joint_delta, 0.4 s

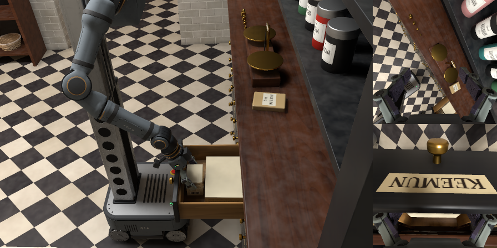R joints -34 39 88 42 -28 -3, 318 -432 834, 45 0 -89, 0 100 0, 106. L joints 21 123 131 104 -70 -77, 426 345 1408, 44 16 -88, 82 -46 33, 106. Torso joints 928. Camera 410 -1361 1899, -8 75 -65, 100 5 -7

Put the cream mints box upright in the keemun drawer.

R433607627436472690500 L500499500500500500500
